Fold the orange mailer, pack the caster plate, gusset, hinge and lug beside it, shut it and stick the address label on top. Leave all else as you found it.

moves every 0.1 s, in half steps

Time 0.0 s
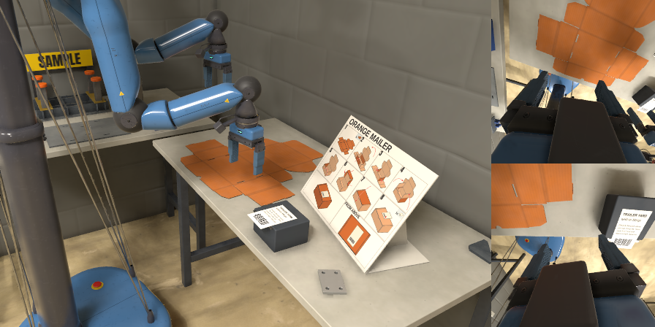C527 R503643531500600500568500427094e425602525 L477613625500600500568500426094e402579613

hold
B502498499
B507494495
B513489491
B519483487
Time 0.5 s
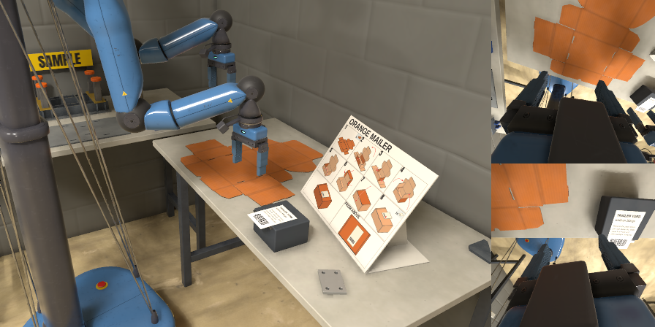C527 R507642529501600500567499425094e428602524 L482613623500600500566500425094e406579613

B525478483
B529475480
L506502499 B531473479
B531472478
B531472478
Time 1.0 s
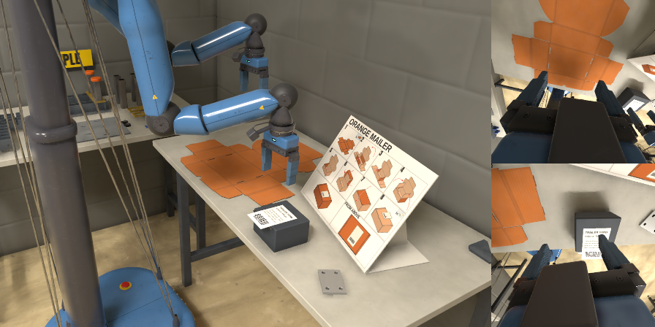C527 R528643517500600500560500420094e447602519 L511613613500600500560500420094e432579609

B529474479
B525477482
B521482485
B516486489
B509492493
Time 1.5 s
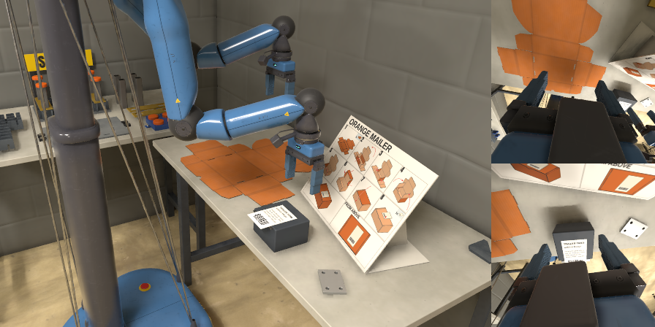C527 R542643508500600500556500417094e463602514 L531613604499600500555500417094e453579605

hold
hold
hold
hold
hold
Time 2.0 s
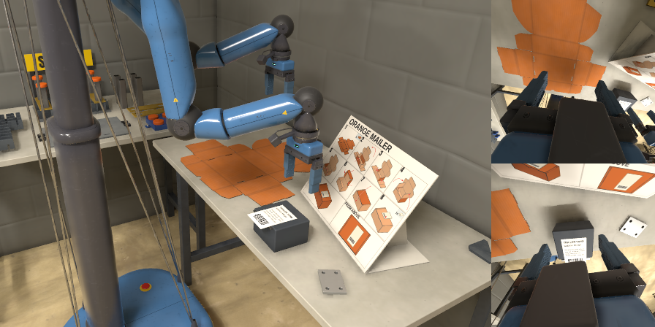C527 R541642508500600500555499417094e463602514 L530613605500600500555500417094e454579604

hold
hold
hold
hold
hold
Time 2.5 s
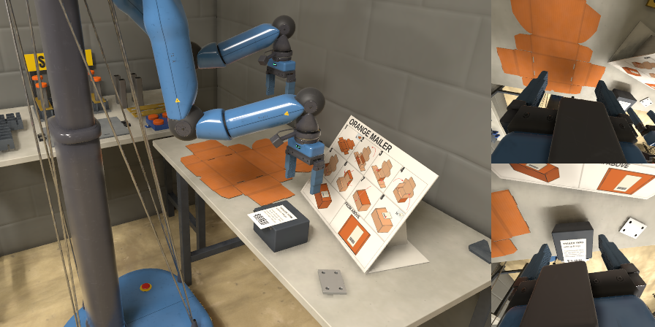C527 R541643508500600500555500417094e464602514 L530613604500600500555500417094e454579604

R501522543505530502500 L491534534500500500461
R503546585509558504500 L486570567497500499500
R496554598510566506500 L480584577
R488550600511568508500 L476580577497502499500
R479548596509568509500 L468580575
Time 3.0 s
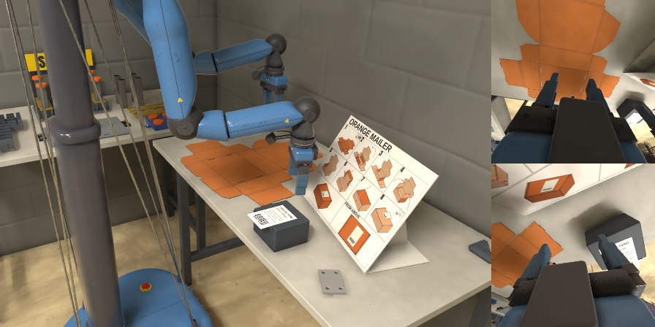C527 R540655530497600508504508400094e463602515 L525632622500600498554498416055e448584611

R472548591508568511500 L460578569499500498500
R466548587509568513500 L456576565498500496500
R462548585509568516500 L454576562
R457546580505568518500 L450578559499500498500
R452544579504566520500 L446578559
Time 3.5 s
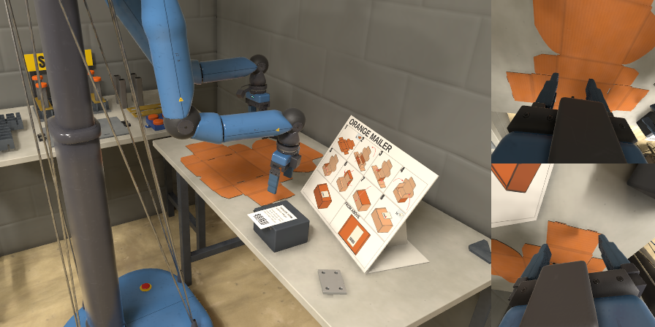C527 R529668554491598517442509419094e460602517 L512654640502600496554496416055e436591617

R447542574503566521500 L439578556499498498500
R448538563500560521500 L436576551498498496500
R466524537500538513500 L431574545
L433568539499498498500
L457542521
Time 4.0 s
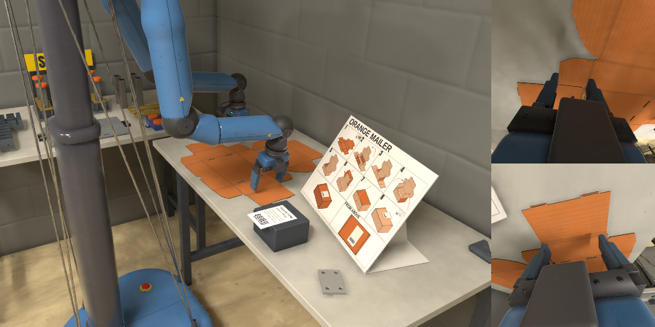C527 R521675565486597521417500445094e459602517 L494674652504600494556493417055e425596620

hold
R500500500
R500500500
hold
hold
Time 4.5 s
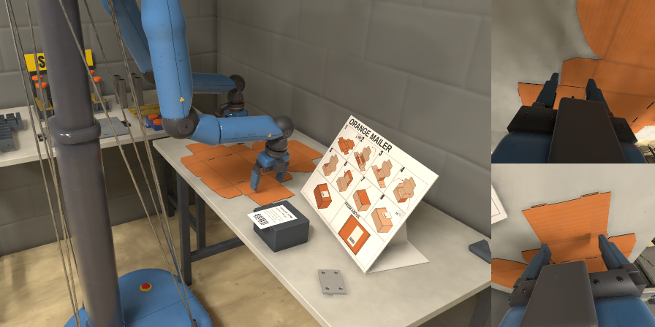C527 R521675565486597522417500444094e459602517 L494675652504600494556493417055e423596620

R500512500 L500512500
R499524498 L500524500
R499530498 L500528500
R502528499 L502528499
R500516500 L505516493
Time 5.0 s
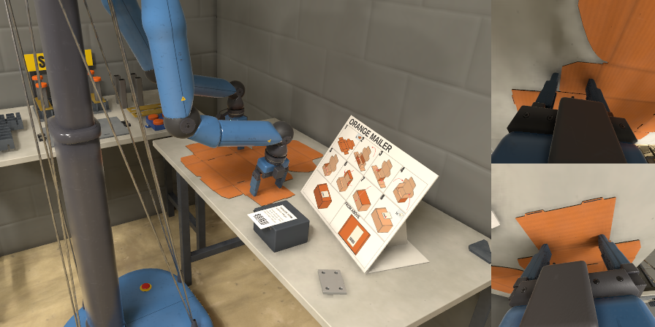C527 R521680564486597522417500444094e460602518 L494681652503600494556493417055e426595621

L508504489
L507502492
hold
L504496495
L504488495
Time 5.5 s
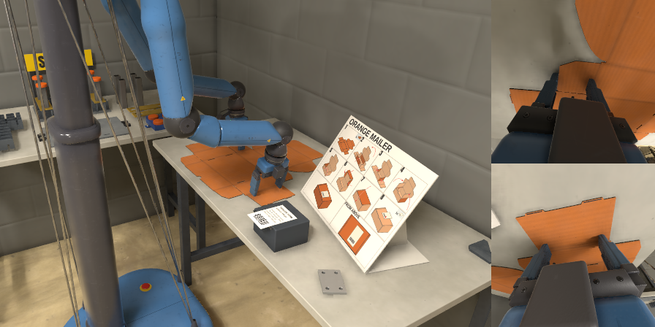C527 R521680564486597521417500444094e460602518 L495680651503600495556494417056e426595621

L505480493
L507474492
L508472489
L508472486
L511472483
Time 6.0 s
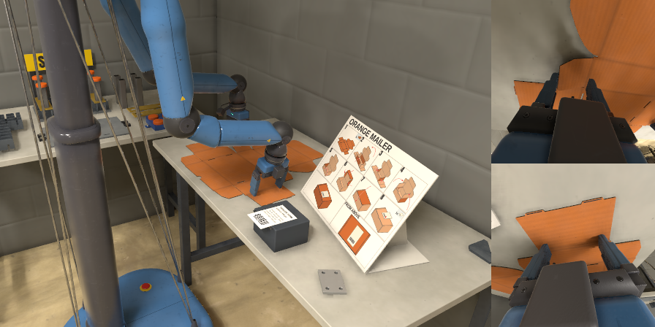C527 R521680564486597521417500445094e460602518 L496673650503600495556494417056e424596619

L514474479
L514476476
L515480473
L517484473
L514488476494502497500
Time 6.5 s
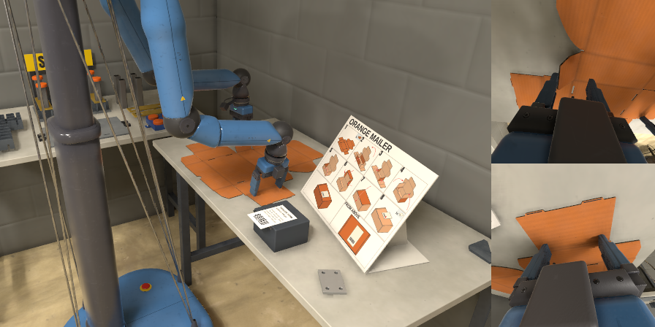C527 R521680564486597521417500445094e460602518 L499667645503600496556495417056e425596617

L496492505475502484500
L476498536452500471500
L469512551441500464500
L470526549442500461500
L482530530453500469500
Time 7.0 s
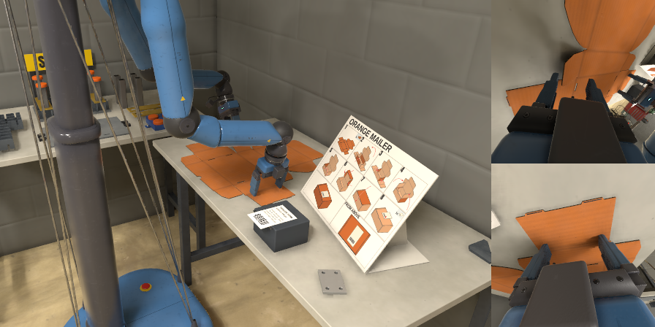C527 R521680564486597521417500445094e460602518 L493669654531583453546444431055e420595627

L495526512464500476500
L502524504472500481500
L501516502483498489500
hold
L499502498
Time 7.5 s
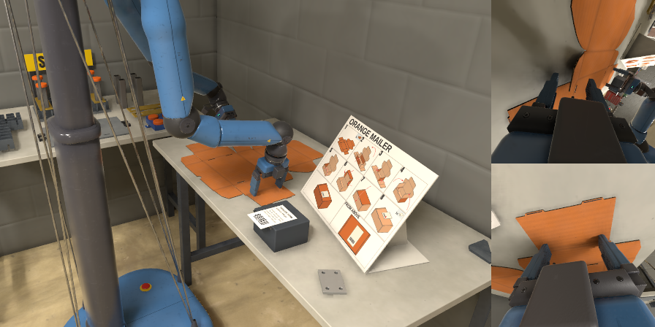C527 R521680564486597521417500445094e460602518 L493673655540569440538428443055e425589640

hold
hold
hold
hold
L504502500
hold
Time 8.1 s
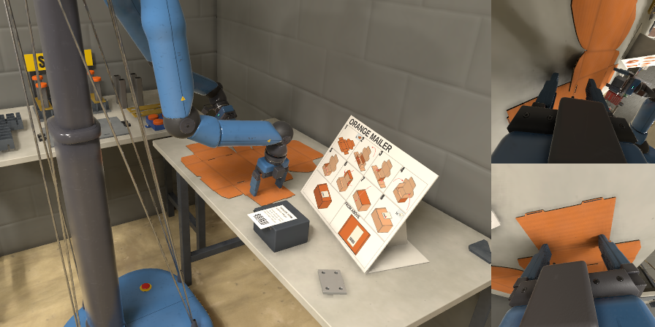C527 R521680564486597521417500445094e460602518 L493674655540569440538428442055e425589640

hold
hold
L514498483497500499500
L524494469494502497500
L527474467
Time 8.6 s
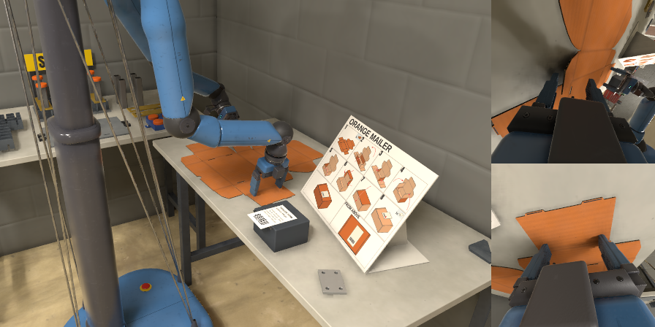C527 R521680564486597521417500445094e460602518 L496672650541567438537426444055e426589639

L526452468499500498500
L525450462
L527462458
L533476452496500497500
L536488449493500495500
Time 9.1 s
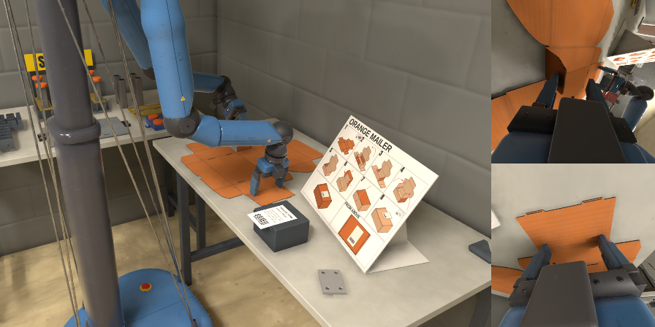C527 R521680564486597521417500445094e460602518 L504662639542566437536425445055e422594629

L534504450491500496500
L531516453491500496500
L526522463493500495500
L521526472493500495500
L515528481493500495500
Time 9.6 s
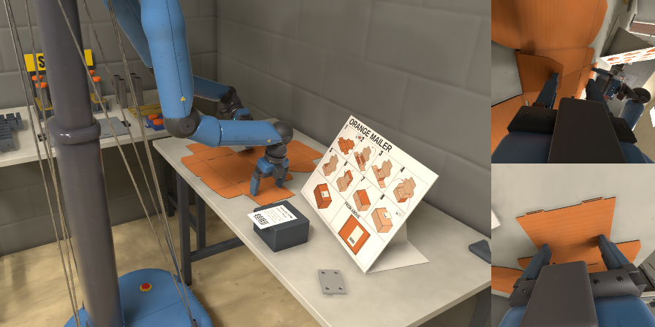C527 R521680564486597521417500445094e460602518 L511667628544559432532419451055e427593628

L508528486
L505518493497500499500
L503502501500500500500
L497482511505500504500
L489464522510500506500
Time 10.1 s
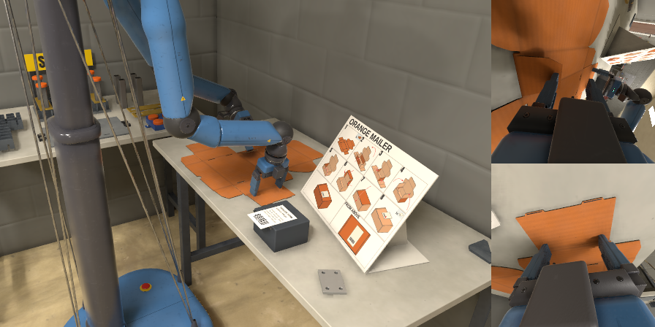C527 R521680564486597521417500445094e460602518 L510667629544560433533420450055e429591629

L477460538514500508500
L464466547515500510500
L441474542521500514500
L416480530527500520500
L399492512530500522500
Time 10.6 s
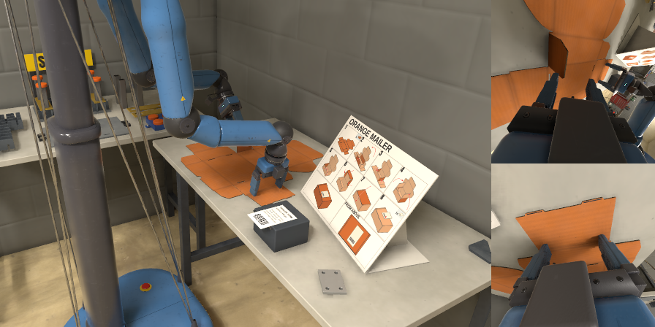C527 R521680564486597521417500445094e460602518 L494659639535577447543437435055e415598621

L394504494533500523500
L395518475535500522500
L398528464533502523500
L403536460533500523500
L406542458533500523500
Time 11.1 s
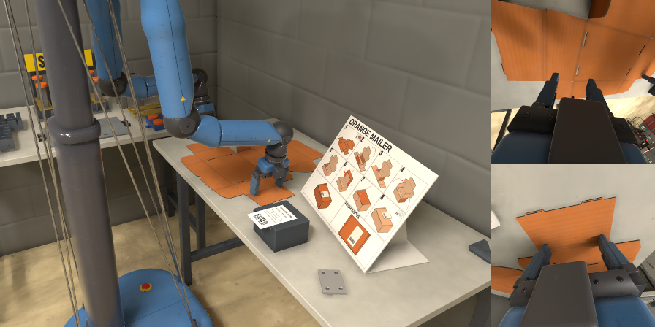C527 R521680564486597521417500445094e460602518 L465665630517596476553471420055e391602603

L410552456533500523500
L418558458532500521500
L447540474521500514500
L482516492
hold
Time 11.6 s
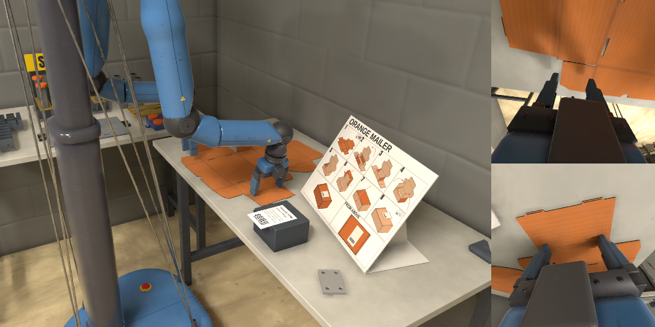C527 R521680564486597521417500445094e460602518 L450675623504600495555493417055e376600597

hold
hold
hold
L502512499
L503524501
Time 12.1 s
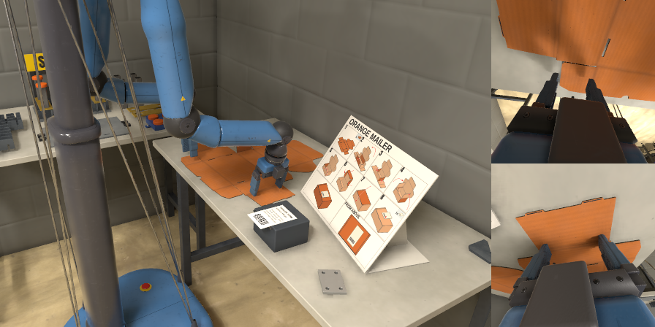C527 R521680564486597521417500445094e460602518 L450677623504600494555493417055e376600597

L503530501
L502526499
L505516493
L508506489
hold
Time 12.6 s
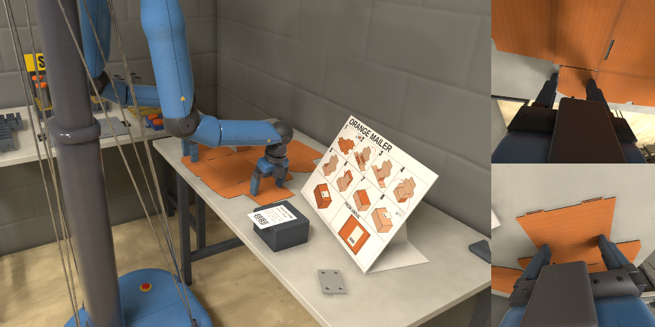C527 R521680564486597521417500445094e460602518 L451681622504600495555494417056e377600598

L506502494
L506496494
L506490494
L508480493
L510474492
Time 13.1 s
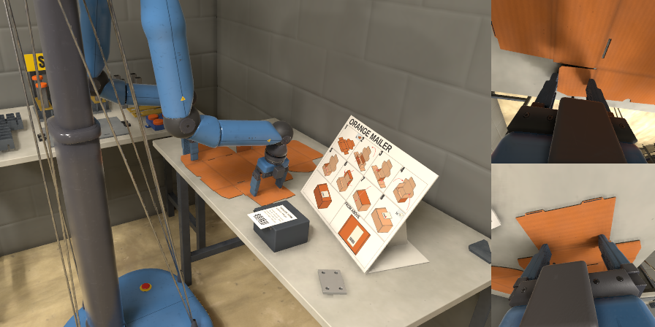C527 R521680564486597521417500444094e460602518 L451678622503600495555494417056e377600598

L510472490
L513472486
L516472484
L517472481
L520474478
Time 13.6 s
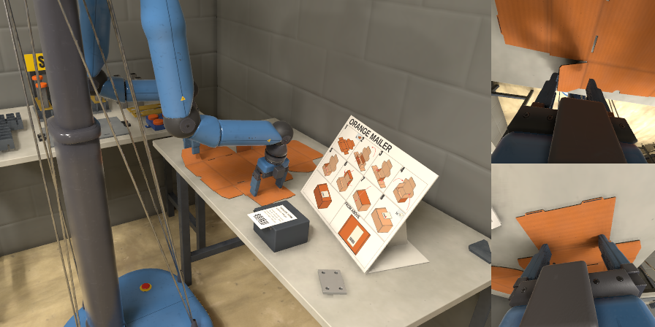C527 R521680564486597521417500444094e460602518 L453670619503600496556495417056e376600599

L521478475
L522482474
L520488478497502495500
L500496504497498479500
L478506535499494460500
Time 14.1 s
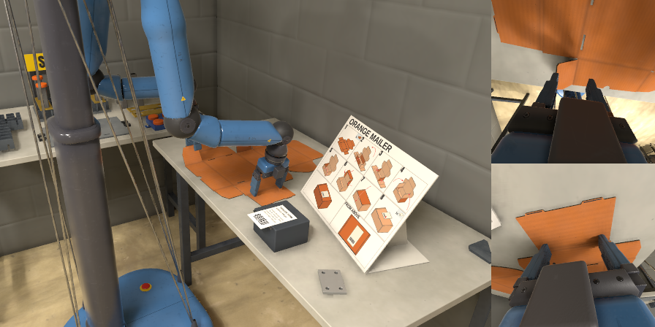C527 R521680564486597521417500444094e460602518 L454666617513599495556489418055e373600599

L466520542500492450500
L465530533503490446500
L476534518504490450500
L489532501504490457500
L505522484503492469500
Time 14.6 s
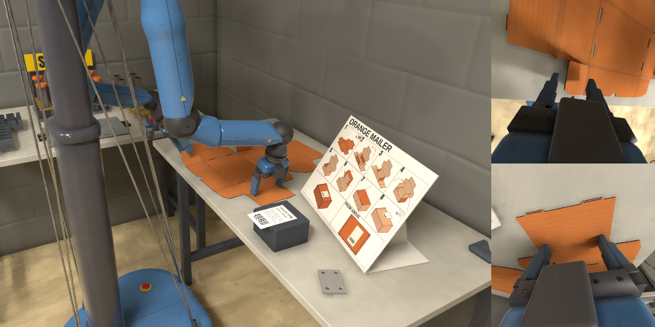C527 R521680564486597521417500444094e460602518 L448674622552586499553467421055e359591579

L514510476503496480500
L511502483
hold
hold
hold
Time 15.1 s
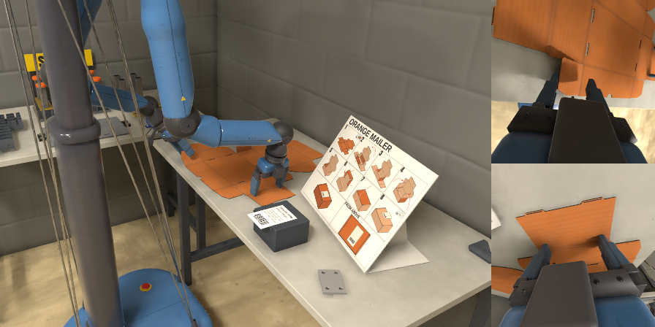C527 R521680564486597521417500444094e460602518 L450675618559581501551464422055e355590581

L504494495500500500460
L507486492500500500460
L509482491500500500460
L507482492
L509482491500498500460
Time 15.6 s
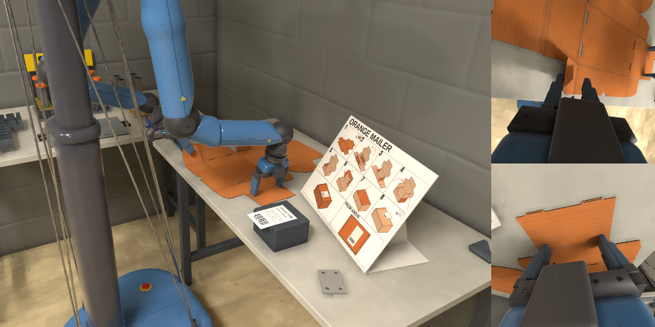C527 R521680564486597521417500444094e460602518 L451671616559581502551464422031e352589584

L509484491500498500462
L506490494
hold
hold
hold
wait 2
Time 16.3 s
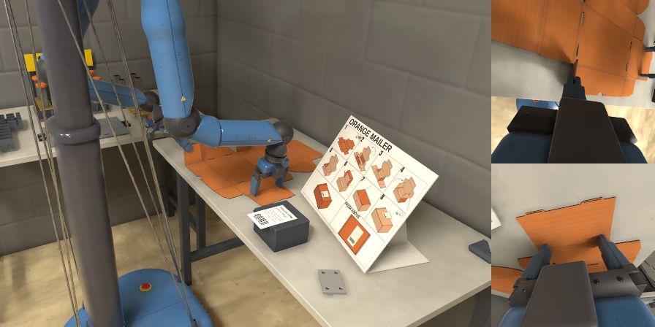C527 R521680564486597521417500444094e460602518 L452669615559581502552464422002e350589586

L509494504489500517500
L518488508480500534500
L524486514471500539500
L522490520461496537500
L520494523452490533500
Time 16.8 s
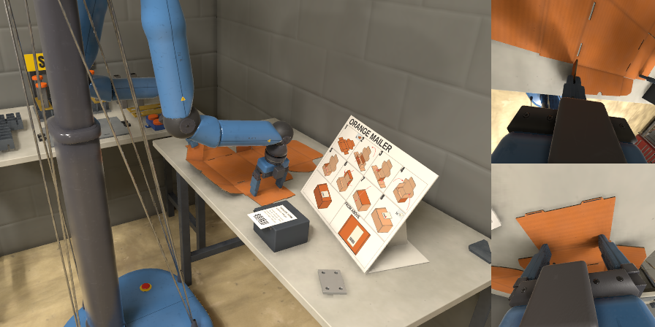C527 R521680564486597521417500445094e460602518 L456666619533592479563462433002e367597589

L516498525446484527500
L512504526445476521500
L506506524443470517500
L502510520444464515500
L498512517447458511500
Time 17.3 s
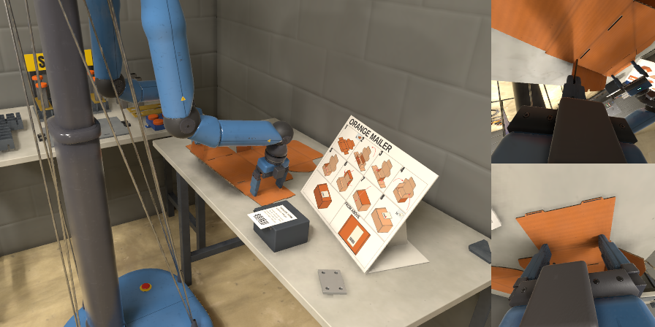C527 R521680564486597521417500445094e460602518 L457667625530574441582448477002e390602600

L496512514450456513500
L495512512453454519500
L496512509453452526500
L499510507452452533500
L501506506457454542500
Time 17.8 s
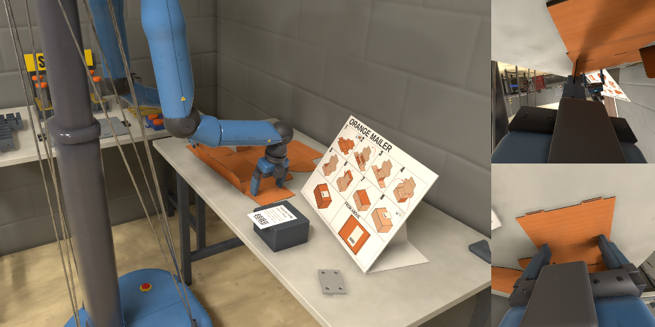C527 R521680564486597521417500445094e460602518 L456670628547552429588471537002e395602607

L505504504461458549500
L506502503462458555500
L506500503464456559500
L507500501470454562500
L509498500475456564500
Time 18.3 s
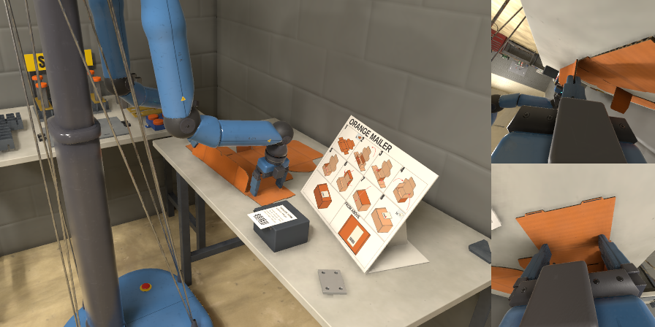C527 R521680564486597521417500445094e460602518 L457670629549554432563532571002e395602607

L512496500480462563500
L514496501482468562500
L514498501486474558500
L512498500492482543500
L502502499502502499500
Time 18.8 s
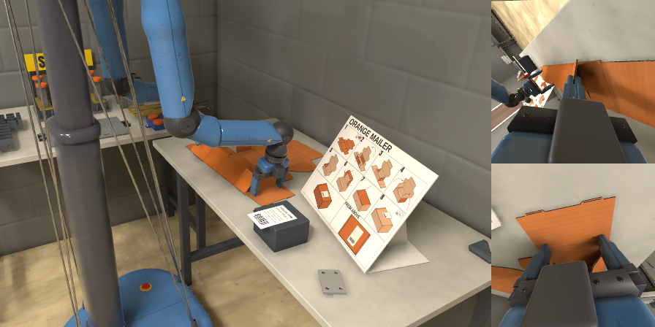C527 R521680564486597521417500445094e460602518 L460669629538566435523561576002e395602606

L490504499511522453500
L485506497516534434500
L487506498522540431500
L490506499527546433500
L495504498532548437500
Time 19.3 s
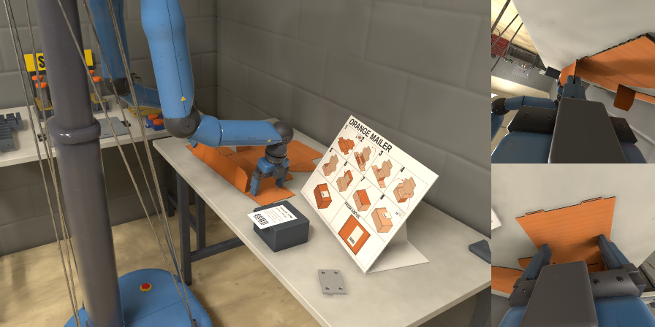C527 R521680564486597521417500445094e460602518 L456670629550551430575514564002e395602607

L496502497536546444500
L498502496537542450500
L498500496535536460500
L500500496531528469500
L501500497518514483500
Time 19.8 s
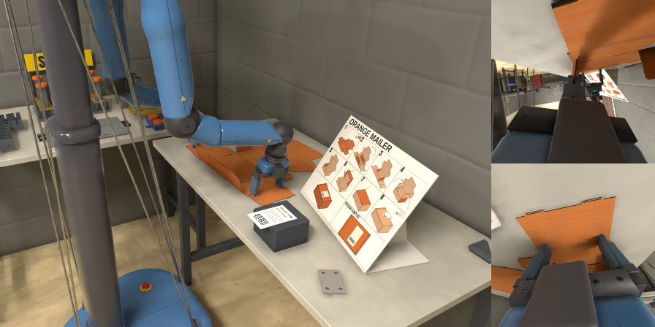C527 R521680564486597521417500445094e460602518 L455670628547553429588468534002e395602607

L502502499
hold
L503502501501500502500
L504502500503500501522
L512502505509502504500
L521504509518502508500
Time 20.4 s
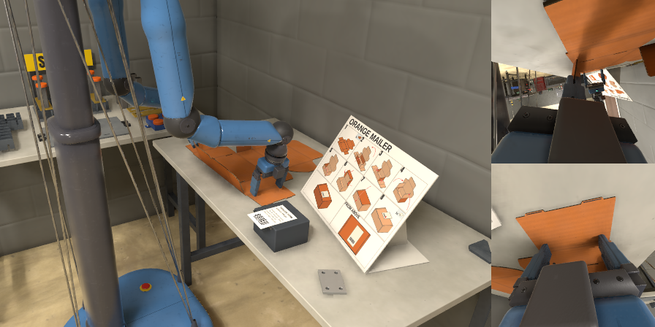C527 R521680564486597521417500445094e460602518 L456670628545555430589465530002e395602606

L529506511523500508500
L530504509523500508500
L536500508
L546498505
L554496498
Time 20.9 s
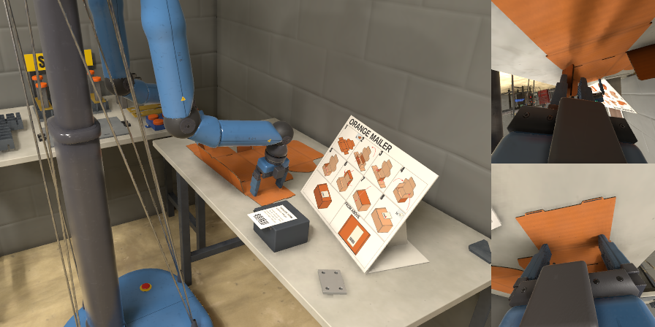C527 R521680564486597521417500445094e460602518 L465670630541566438591466524024e396602607

L555496488
L551496472
L545494462
L536498453
L525502450500500500500
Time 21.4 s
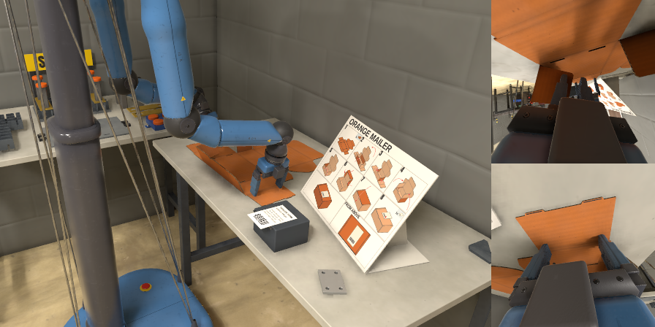C527 R521680564486597521417500445094e460602518 L478669622541567438591466524024e398602608

L513508449
L503510451
L494510460
L491510471
L493506483
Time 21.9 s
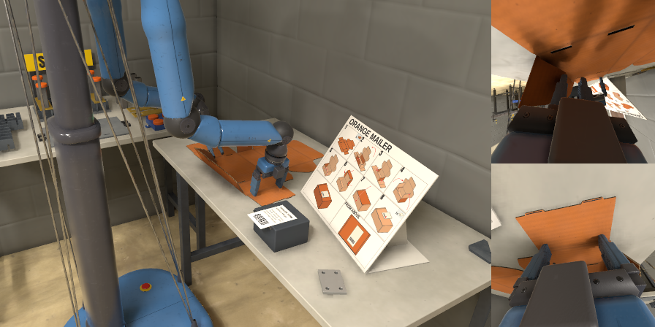C527 R521680564486597521417500445094e460602518 L478671611541567438591466523024e393602604

L501500497
L506494524
L511488549
L499482560
L481476556
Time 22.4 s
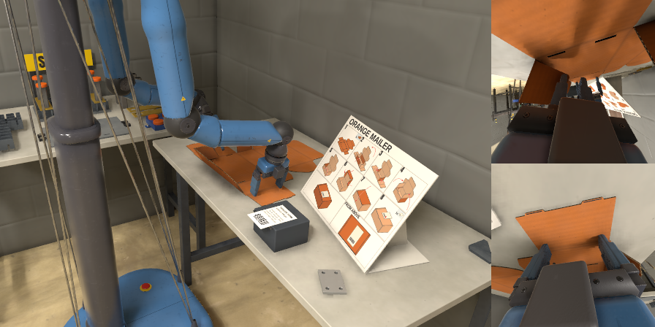C527 R521680564486597521417500445094e460602518 L478669618541567438591466524024e396602607

L471456534
L465438515
L463442516
L464456522
L479476516
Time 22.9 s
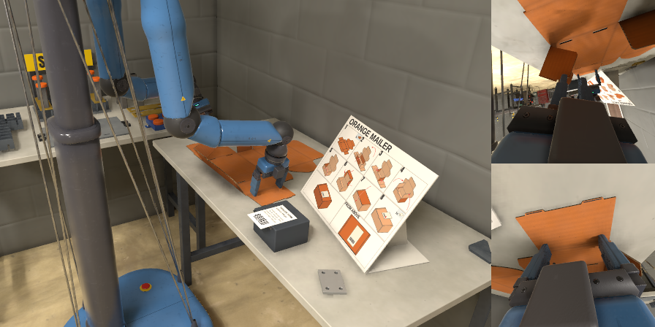C527 R521680564486597521417500445094e460602518 L468656626542567438591465524024e392602603

hold
hold
hold
hold
L493504533520522498522
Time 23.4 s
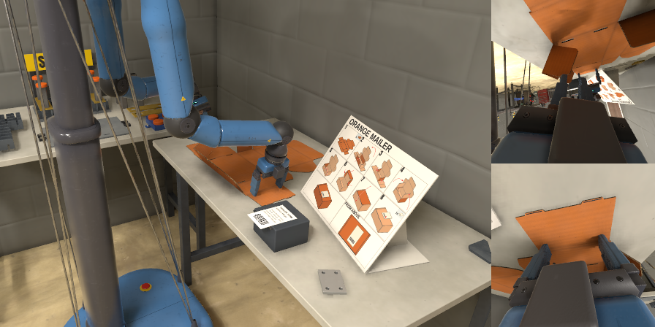C527 R521680564486597521417500445094e460602518 L467655627540568438591465521024e392602603

L484508566538544498500
L482512576543552499500
L483516573546554500500
L485522568546554500500
L487532560545552498500
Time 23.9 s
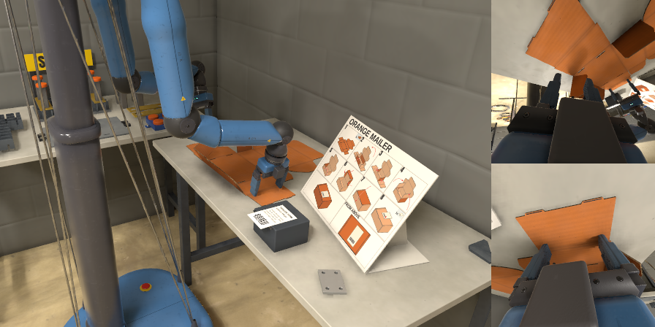C527 R521680564486597521417500445094e460602518 L462659645517588455588466466046e400602611

L489546551545552498500
L493556545546552500500
L494562540545552498500
L494562535542548498500
L495540521527530499500
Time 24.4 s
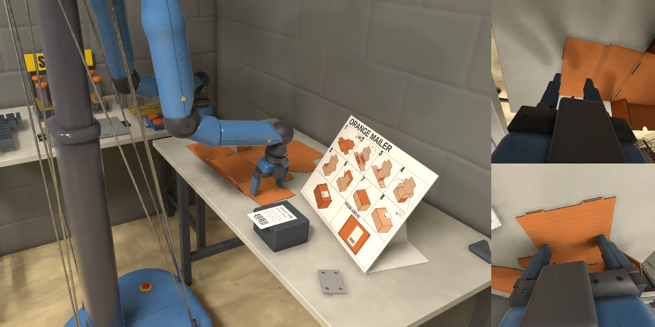C527 R521680564486597521417500445094e460602518 L460675657504600492556491418046e399602610

hold
hold
hold
L503512501
L503524501
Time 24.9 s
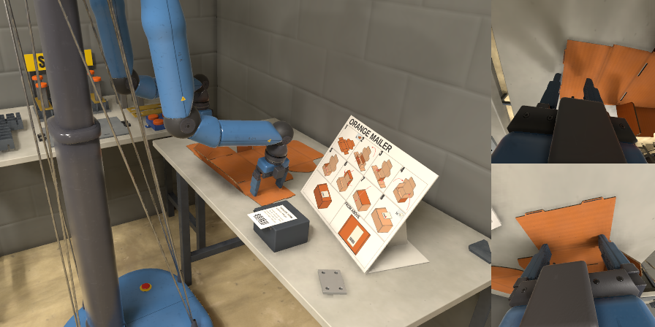C527 R521680564486597521417500445094e460602518 L460676658504600494555493417046e399602609

L503528501
L502526499
L506514494
L509504491
L507504492
